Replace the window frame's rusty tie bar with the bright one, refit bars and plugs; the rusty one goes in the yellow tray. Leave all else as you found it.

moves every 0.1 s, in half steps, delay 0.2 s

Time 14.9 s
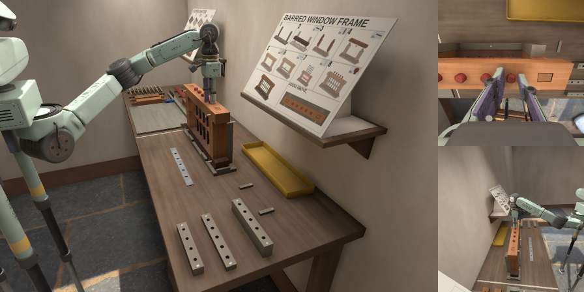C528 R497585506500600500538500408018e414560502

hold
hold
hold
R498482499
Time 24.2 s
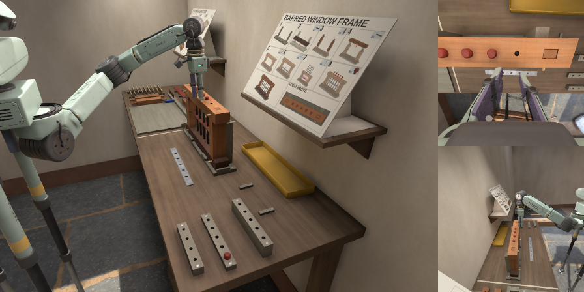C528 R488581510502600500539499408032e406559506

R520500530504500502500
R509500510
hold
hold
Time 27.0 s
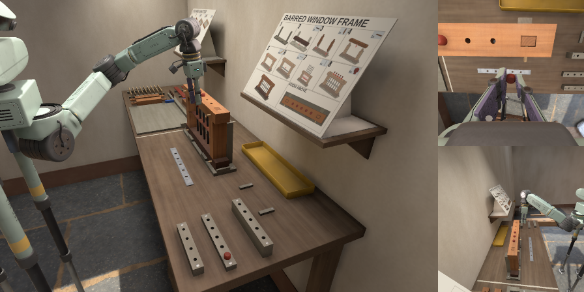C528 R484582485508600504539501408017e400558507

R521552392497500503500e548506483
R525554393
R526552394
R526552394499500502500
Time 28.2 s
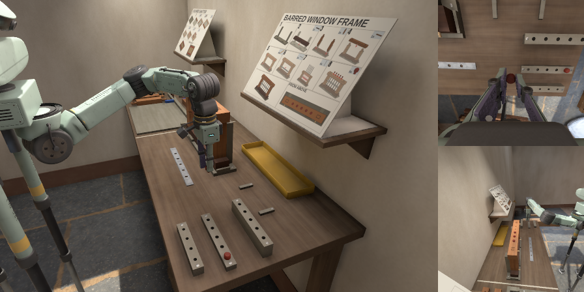C528 R498615419503600502539501408017e437564485

R525552393e561526426
R526552396499500502500e556528422
R524552400e550528421
R525558404497500501500e542530424
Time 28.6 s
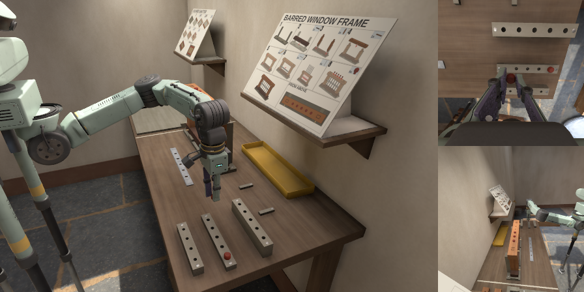C528 R503625397501600501539501408017e450569470

R521562413
R514562445
R506552474
R502532494
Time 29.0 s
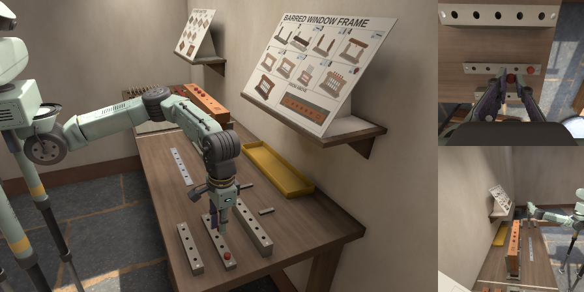C528 R507638380500600501539501408017e457576455

hold
hold
hold
hold
R502500501
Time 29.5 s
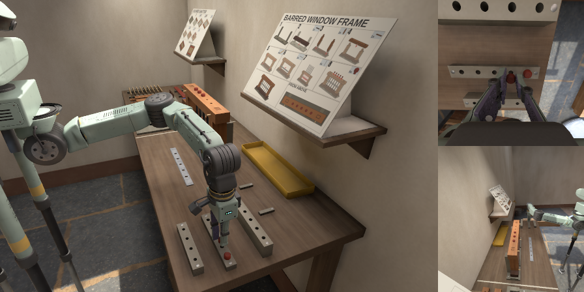C528 R507642380500600500539500408017e458578455

R502504501
R502510501
R500512500
R500512500
R500510500
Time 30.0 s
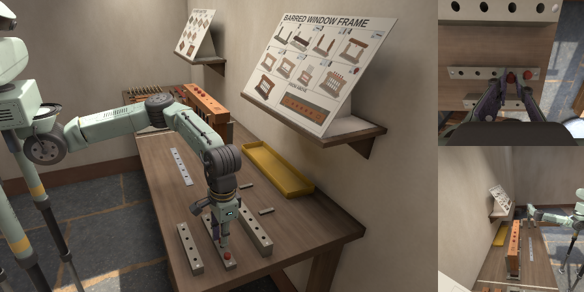C528 R508643380500600500539500408017e458579455

R500508500
R500508500
R500510500
R500510500
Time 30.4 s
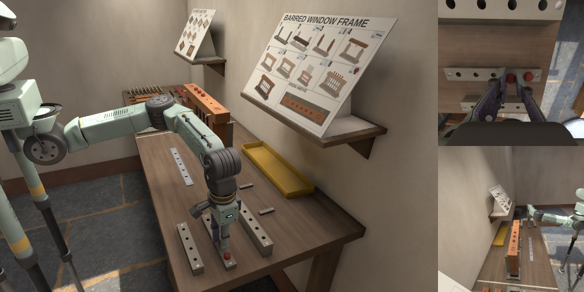C528 R508645380500600500539500408017e458580455

R500512500
R500508500
R500504500
hold
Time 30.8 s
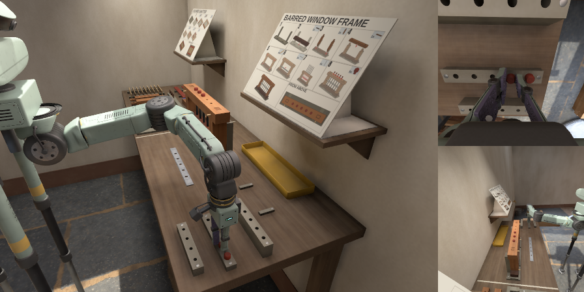C528 R508647380500600500539500408017e458582455

hold
R500500500500500500510
R500500500500500500509
hold
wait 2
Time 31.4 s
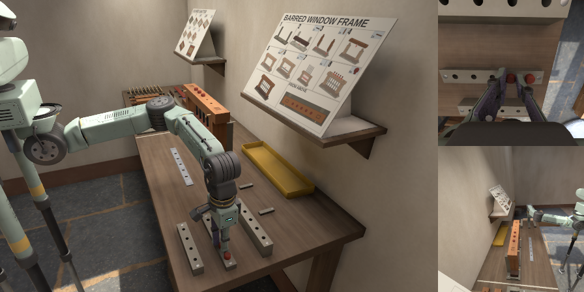C528 R508647380500600500539500408024e458582455

hold
R499490502e497488501
R500470506e494476504
R495452522500500500506
R490446546
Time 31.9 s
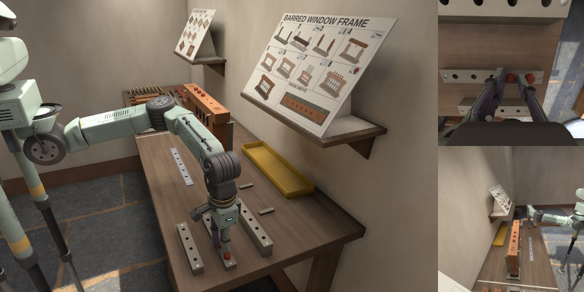C528 R508646380500600500539500408026e458579456

R484446571501500498500
R479446587e461468573
R477446597501500498500e453464578
R477446599503500499500e447466576
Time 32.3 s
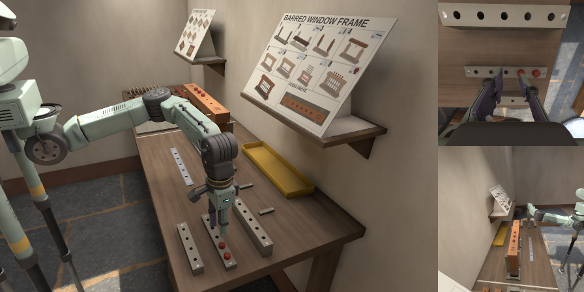C528 R505635391501600500539500408032e452573467

R476446600503500499500e444472572
R477446597503502499500e444478568
R478446595e442476562
R477446597501500498500e440476557
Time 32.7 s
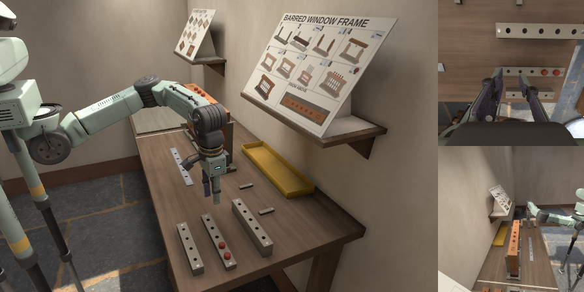C528 R500624411503600501539500408032e441567483

R477448597e437480554
R477448597503500499500e437482548
R477446597503500499500e437484543
R477446597e438486539
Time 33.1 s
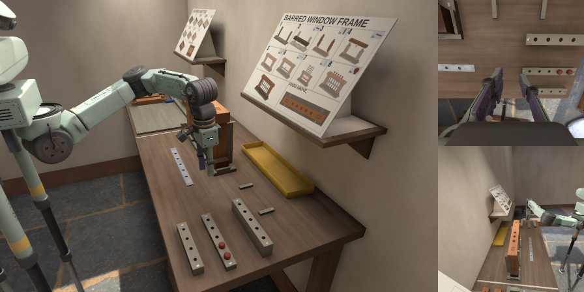C528 R495613431505600501539499408032e427563495

R478446599503500499500e438486535
R477446597503500499500e439488531
R477446597501500498500e441490528
R478446595501500498500e447490524
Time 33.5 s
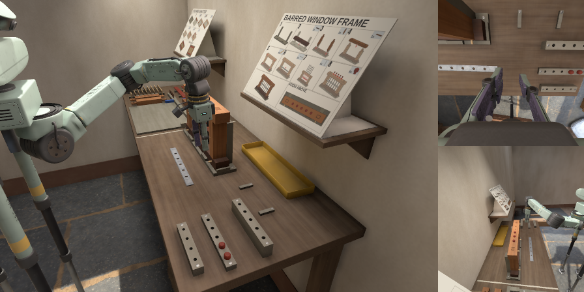C528 R491601451507600503538500408032e414560502

R478446599e449490520
R479448597503500499500e455492516
R481454598e460494512
R485458604e466494510
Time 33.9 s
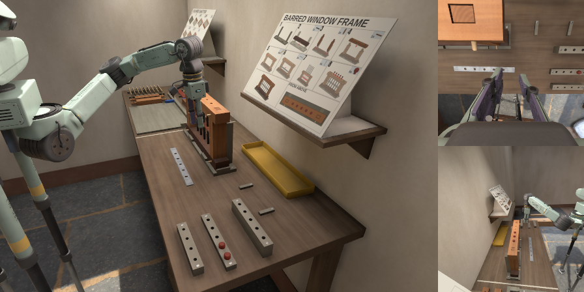C528 R486590471508600503538499408032e403559507

R493468605e481496505
R501476607501500503500e493498501
R507486609500500506500e505502498
R510494612499498508500e522502494
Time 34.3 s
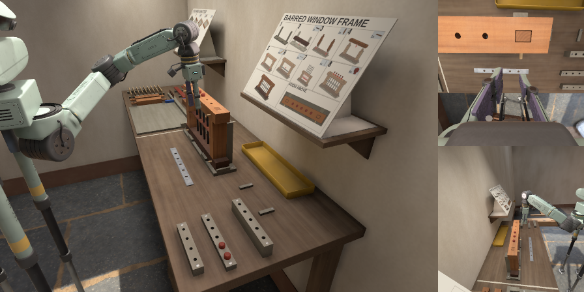C528 R483582493508600503538499408032e398558508

R515502610499498508500e531502489
R518504607500500506500e541502485
R515502595500500506500e544500482
R511502572500500504500e540498482
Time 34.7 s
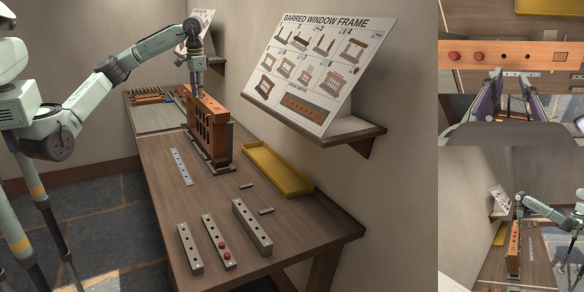C528 R486581516503600501539499408032e404559506

R508502542
R506502518502500501500
R503500503
hold
